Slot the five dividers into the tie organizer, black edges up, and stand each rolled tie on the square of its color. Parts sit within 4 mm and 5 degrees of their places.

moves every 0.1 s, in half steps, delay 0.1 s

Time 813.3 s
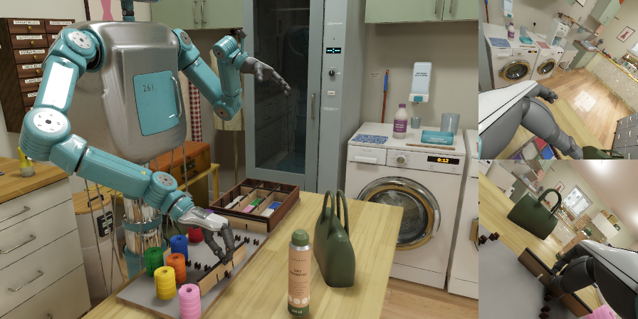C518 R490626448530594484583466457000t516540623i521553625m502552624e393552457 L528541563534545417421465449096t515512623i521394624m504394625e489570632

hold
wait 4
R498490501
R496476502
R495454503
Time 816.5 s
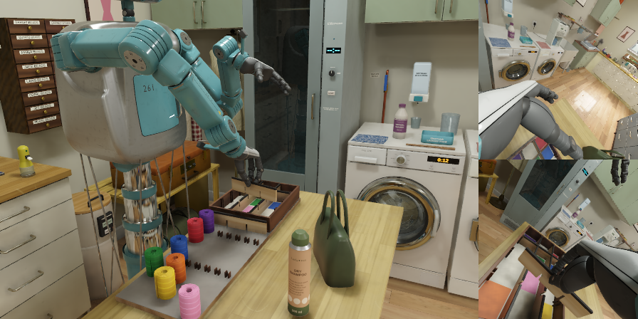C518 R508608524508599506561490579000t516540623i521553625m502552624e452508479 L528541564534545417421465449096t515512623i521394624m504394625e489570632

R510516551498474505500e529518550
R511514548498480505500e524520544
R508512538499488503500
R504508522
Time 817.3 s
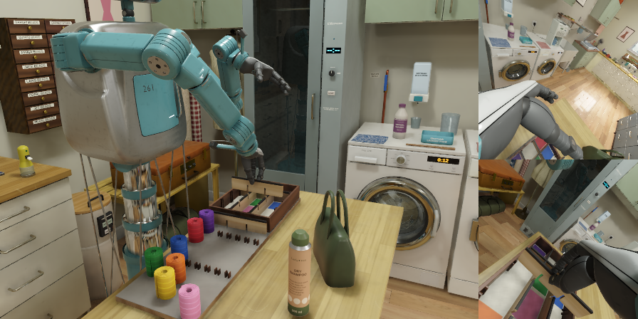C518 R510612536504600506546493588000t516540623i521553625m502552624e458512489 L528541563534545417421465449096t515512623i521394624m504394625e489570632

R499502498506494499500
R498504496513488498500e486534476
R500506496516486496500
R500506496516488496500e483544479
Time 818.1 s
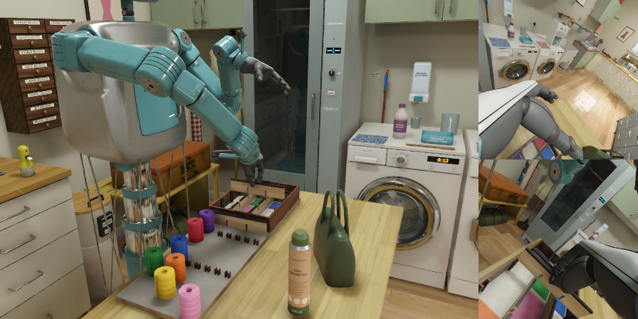C518 R510614536505598518536481591000t516540623i521553625m502552624e454522484 L528541563534545417421465449096t515512623i521394624m504394625e489570633

R502514499e495520498
R500520500e496522502
R500526500e496528504
R499530498e496530506
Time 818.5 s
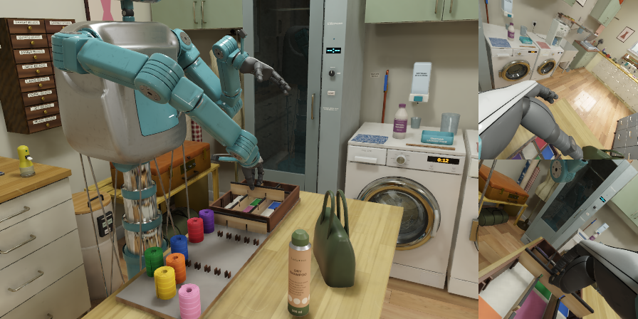C518 R509617536505598518537481591000t516540623i521553625m502552624e453526484 L528541563534545417421465449096t515512623i521394624m504394625e489570632

R501524497e496522506
Re497512504
hold
hold
R503506496t502516494i499489496m501495498
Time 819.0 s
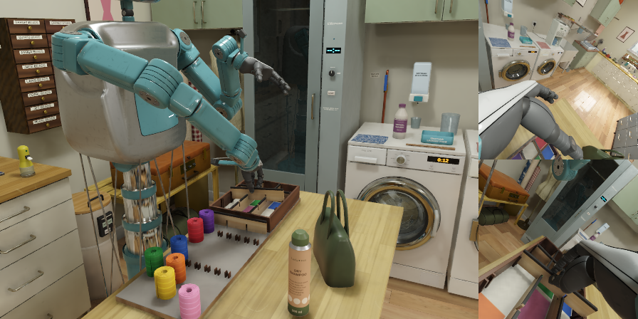C518 R509619536505598518536481591000t516540623i521553625m502552624e453529484 L528541563534544417421465449096t515512623i521394624m504394625e489570632

R503502496t499500500i500499500m500499500
R504500498t500499500i500501500m500501500
Rt500499500i500501500m500501500
R502492499t500499499i500502499m500502499e496498493
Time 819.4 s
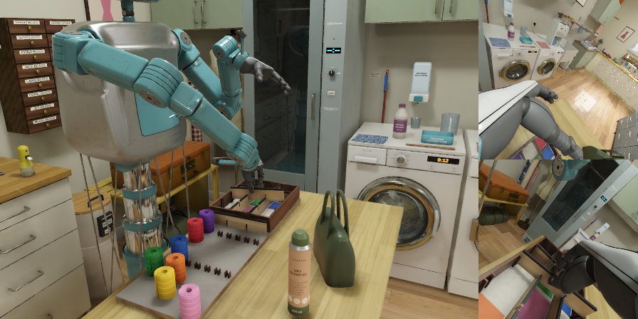C518 R510619536505598518537481591001t517538624i522555626m501553625e453529484 L528541563534545417421465449096t515512623i521394624m504394625e489570632

R499482498t500498499i500502499m500503499e496488488
R503468496496502502500t499495500i500506500m500507500e501472488
R504464496491504504500t499495501i499505500m501506501e505460493
R509474491481506507500t499497501e513456509
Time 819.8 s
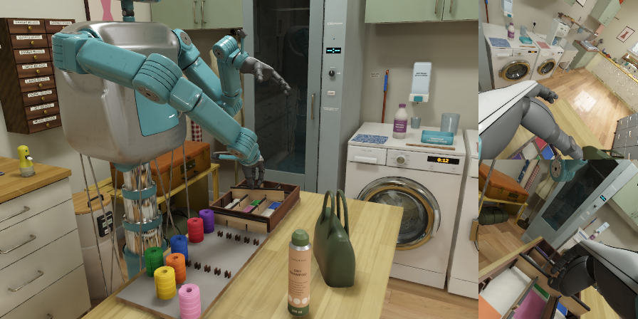C518 R510614535504599516538484591009t516535623i522559625m501558624e452526482 L528541563534545417421465449096t515512623i521394624m504394625e489570632

R513490485473508509500m502502501e523456529
R514498484473508509500e525464537
R513502487478508509500m502500500e519474533
R510504488485506505500m501500500e514488524
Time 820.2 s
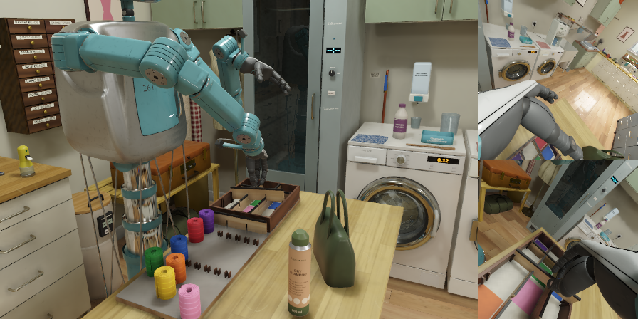C518 R512612531498600499543502590013t516533624i521561625m503561625e456517486 L528541563534545417421465449096t515512623i521394624m504394625e489570632

R505506493490504503500e507496514
R503516496e501514506
R500530500498500501500e496534502
R500536500e496542500
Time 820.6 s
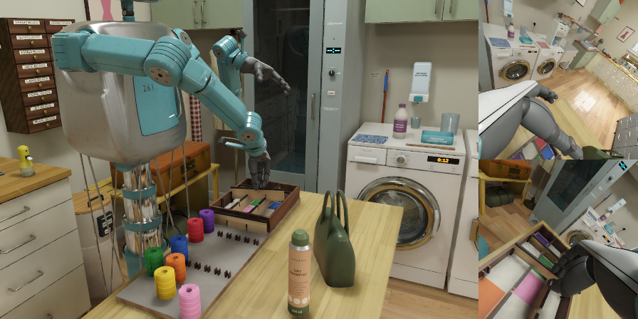C518 R513615530496600493545508589012t515533624i521561625m504559624e458517490 L528541563534544417421465449096t515512623i521394624m504394625e489570632

R497544499e495548503
R496548500i501502501m500503501e493550504
R493544499i501503502m500502501e491548504
R493534499i501504502
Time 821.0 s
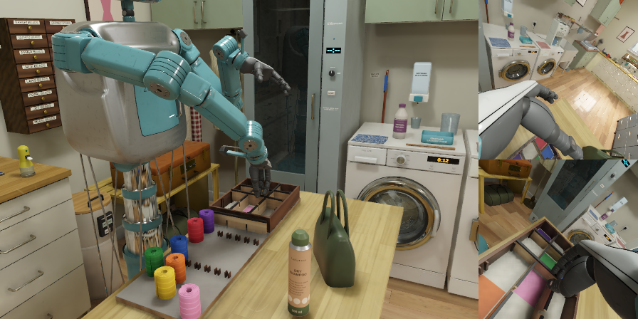C518 R514621530497600493546508589010t515533624i521557623m504559624e456527490 L528541563534545417421465449096t515512623i521394624m504394625e489570632

Ri501506503m500504502
Ri501508503
Ri501510504m500506503
Ri501511504
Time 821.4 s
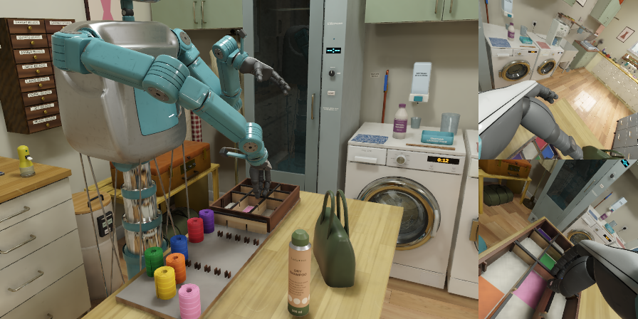C518 R514621531497600493546507589009t515533624i521556623m504558624e456528490 L528541563534544417421465449096t515512623i521394624m504394625e489570633

Ri501512504m499507503
R491524496t500502500i500506503m499502502
R491510496t500505499i500501501m500501501
R491494496t501513496i500495498m500497499e498492487
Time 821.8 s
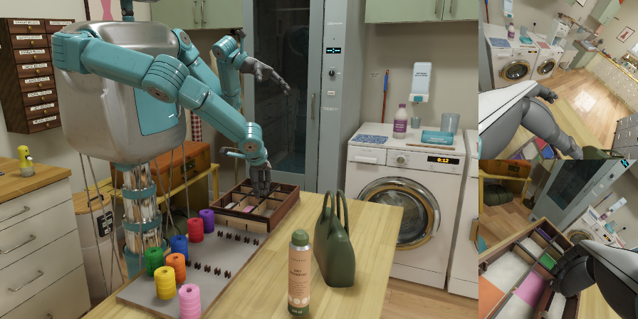C518 R514621530497600493546507589009t516534624i521556625m504559625e456527490 L528541563534544417421465449096t515512623i521394624m504394625e489570633

R494484496t502521492i499488495m500493497e496488484
R498474496500500500500t499497501i500502500m500499500e494482483
R493464490507500496500t499492503i500505502e484484463
R487456478516500492500
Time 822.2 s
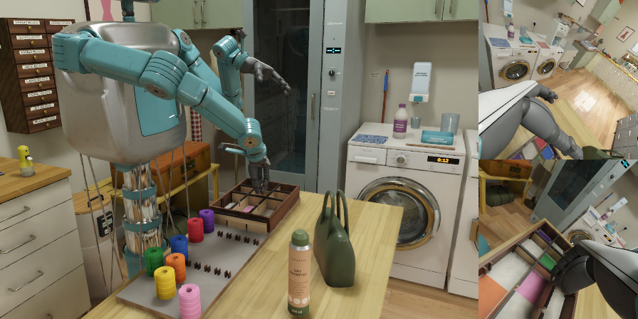C518 R513617529496600493545508589000t515542622i521555624m504556624e455525487 L528541563534544417421465449096t515512623i521394624m504394625e489570632

R474460453525498488500
R464472435530498485500
R456488426535498485500
R455502422535498485500
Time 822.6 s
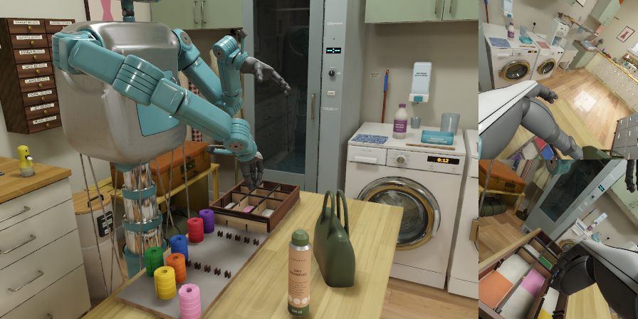C518 R507610520506599512544487589008t515535624i521558625m504558625e444526470 L528541563534545417421465449096t515512623i521394624m504394625e489570632

R455518424534498483500
R457530427532498484500
R465536439529500486500
R473536455523500488500
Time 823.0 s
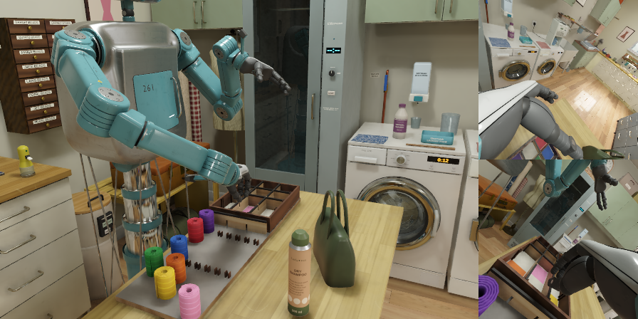C518 R499613505517592535540461583008t515535624i521558625m504558625e425540461 L528541563534545417421465449096t515512623i521394624m504394625e489570632

R481530471514500493500
R489522483507500496500
R496512493
hold
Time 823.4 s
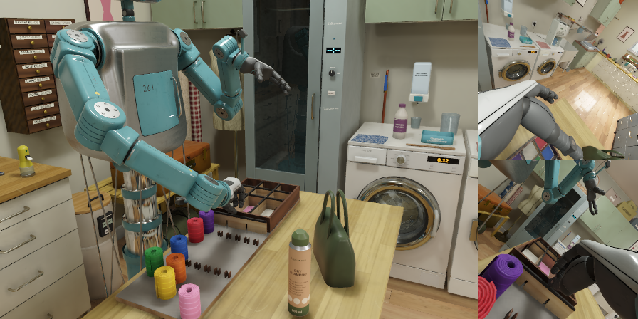C518 R495619499521587544538451579008t515535624i521558625m504558625e421549463 L528541563534545417421465449096t515512623i521394624m504394625e489570632

hold
R508500498496500502500
R518500496493500504500
R521498494493500504500
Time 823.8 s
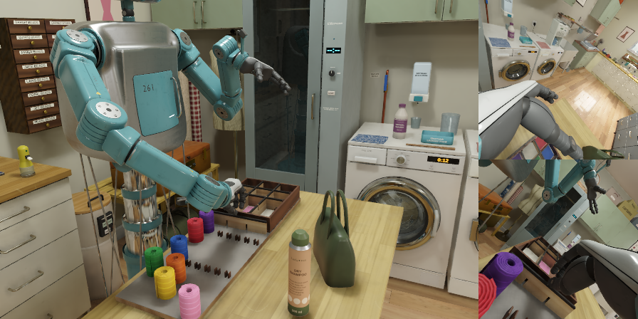C518 R496619499521588543538453579008t515535624i521558625m504558625e422549464 L528541563534545417421465449096t515512623i521394624m504394625e489570632

R520502495493500504500
R512514496
R504526498
R496526502
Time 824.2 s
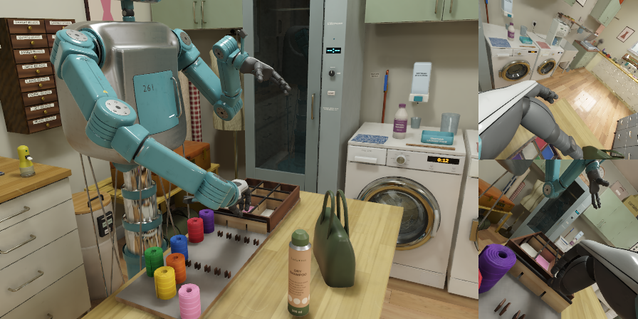C518 R500621498519590539539457581008t515535624i521558625m504558625e427548466 L528541563534545417421465449096t515512623i521394624m504394625e489570632

R489518505
R472510512
R460506518
R453502521
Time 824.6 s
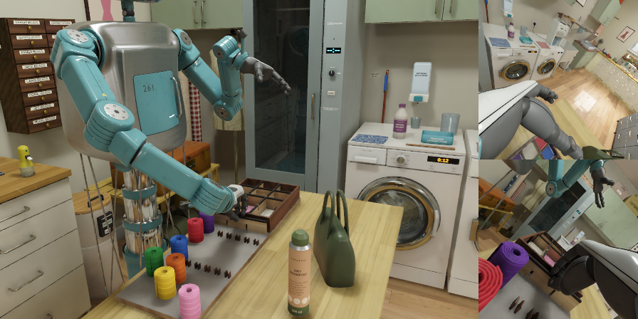C518 R496624500519590539539457581008t515535624i521558625m504558625e425550467 L528541563534545417421465449096t515512623i521394624m504394625e489570632

R454502520
R467504514
R480506505
R488508499
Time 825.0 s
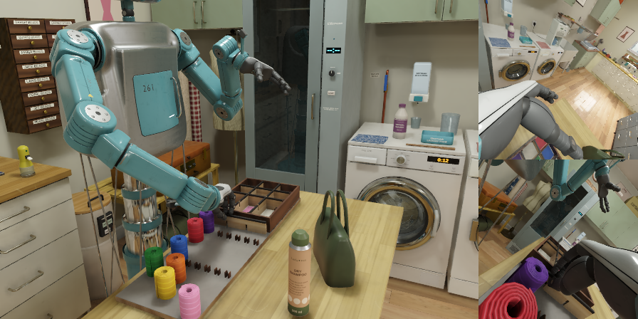C518 R488625503519590539539457581008t515535624i521558625m504558625e416550461 L528541563534545417421465449096t515512623i521394624m504394625e489570632

R491510500
hold
hold
hold
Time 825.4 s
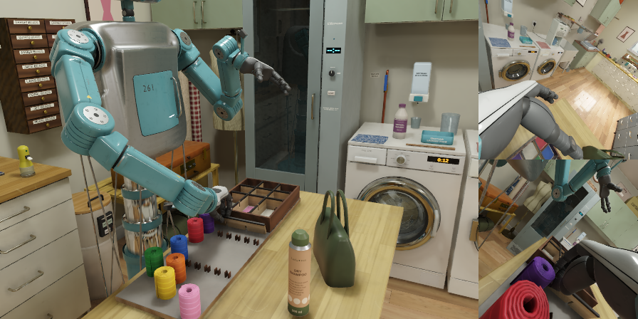C518 R486626503519590539539457581008t515535624i521558625m504558625e415550461 L528541563534545417421465449096t515512623i521394624m504394625e489570632

Rt500502500i500498500m500498500
R499500498t500505500i500495500m500496500
Rm500495500
Rt500505500i500495500m500495500
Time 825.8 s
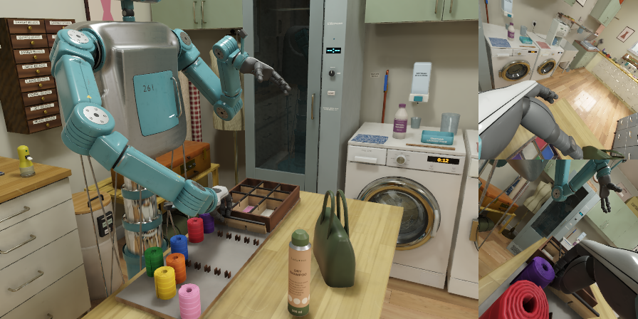C518 R486626503519590539539457581003t515538624i521556626m504556625e415550461 L528541563534545417421465449096t515512623i521394624m504394625e489570632

Rt500499500i500499500m500498500
Rt501512496i500492497m500497498
Rt503525489i499485493m500494496
Rt505535482i498479489m501490494
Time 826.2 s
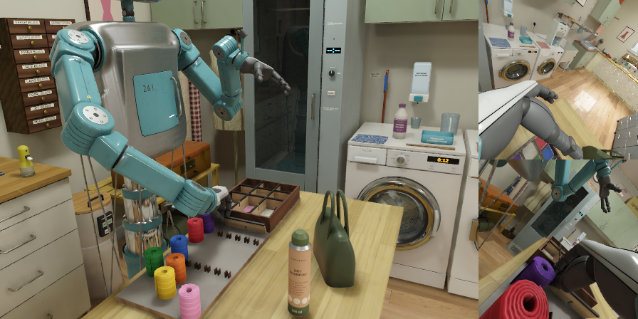C518 R486626503519590539539457581000t515538625i521553625m504554625e415550461 L528541563534545417421465449096t515512623i521394624m504394625e489570632

hold
Ri497479489m501489494
hold
hold
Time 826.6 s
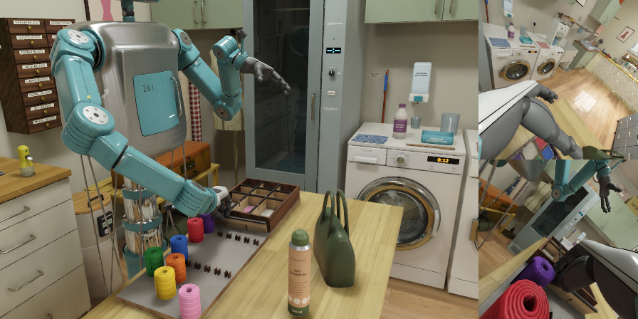C518 R486626503519590539539457581000t515540624i522552625m505554625e415550461 L528541563534545417421465449096t515512623i521394624m504394625e489570632

Rt506532483i497479489
hold
hold
hold
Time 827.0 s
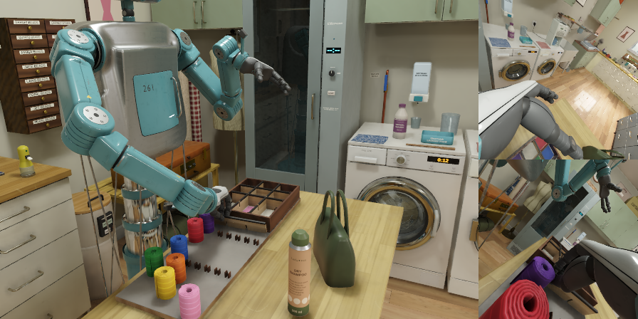C518 R486626503519590539539457581000t515540624i521553625m505554625e415550461 L528541563534545417421465449096t515512623i521394624m504394625e489570632

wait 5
R500492500
R499480498
R497460495
R496442493
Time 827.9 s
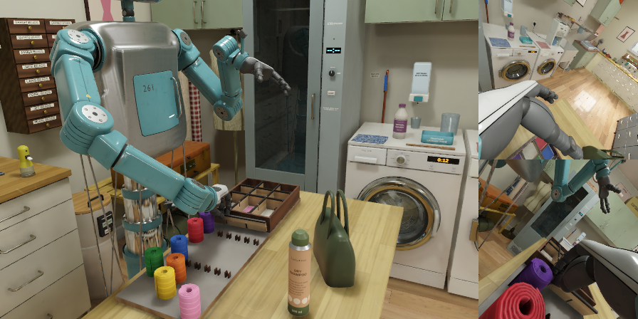C518 R486624503519590539539457581000t515540624i521553625m505554625e415549460 L528541563534545417421465449096t515512623i521394624m504394625e489570632

R499424498498500501500
R505416511496500504500
R520432539485502510500
R531458567475504512500
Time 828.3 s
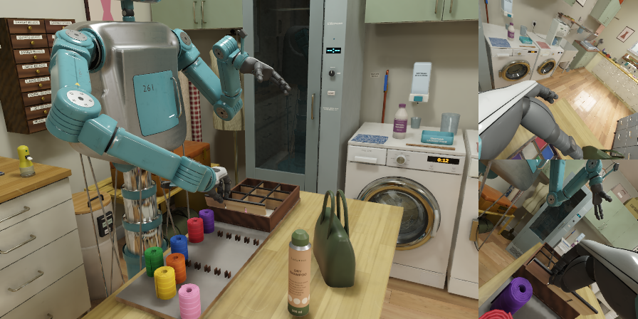C518 R486608504517592536541460582000t515540624i521553625m505554625e413536453 L528541563534545417421465449096t515512623i521394624m504394625e489570632

R537486580469504513500
R536506578469502513500
R530520565475502512500
R522526549480504510500
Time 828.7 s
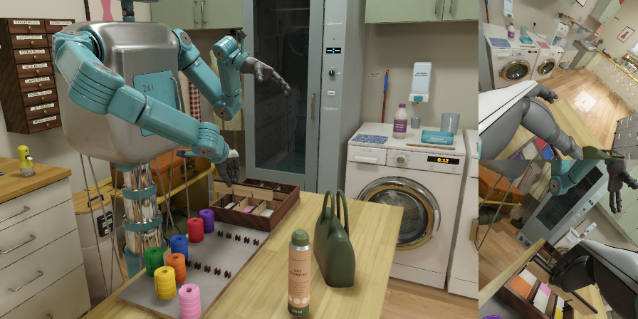C518 R494606519508599515545483588000t515540624i521553625m505554625e433523460 L528541563534545417421465449096t515512623i521394624m504394625e489570632

R514522529485502505500
R510516515492500502500
R504510507
hold
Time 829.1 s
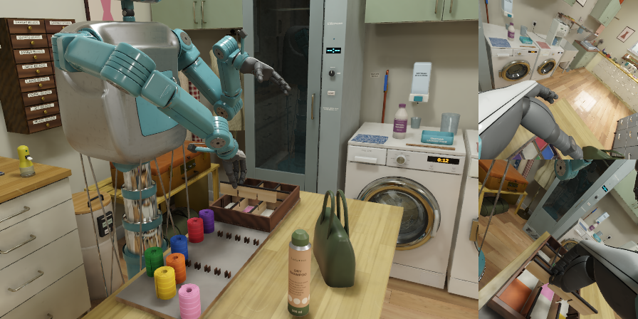C518 R496610524505600506546493588000t515540624i521553625m505554625e441519466 L528541563534545417421465449096t515512623i521394624m504394625e489570632

hold
hold
R502510499502502499500
R502520499503504496500
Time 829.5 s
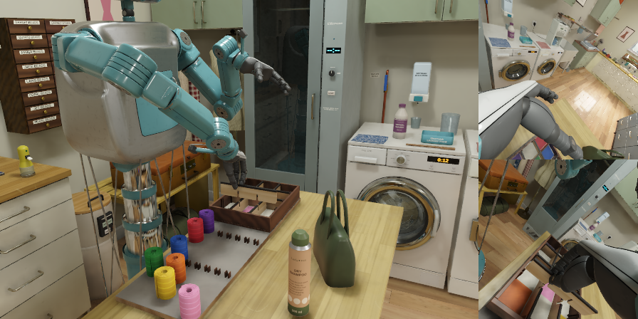C518 R496611525505600506547492588000t515540624i521553625m505554625e441520466 L528541563534545417421465449096t515512623i521394624m504394625e489570632

R502522499
R500518500
R498518501
R499518498500502500500
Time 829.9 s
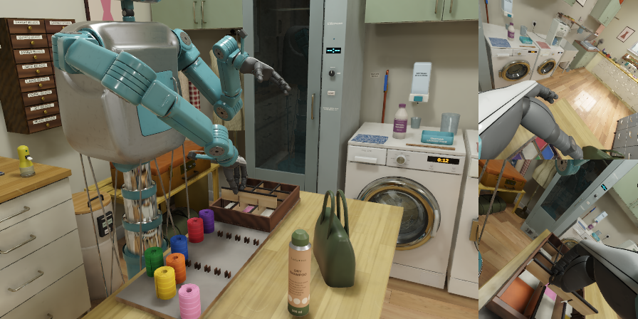C518 R497615525506600507548491587000t515540624i521553625m505554625e440524466 L528541563534545417421465449096t515512623i521394624m504394625e489570632

R499516498
hold
hold
hold
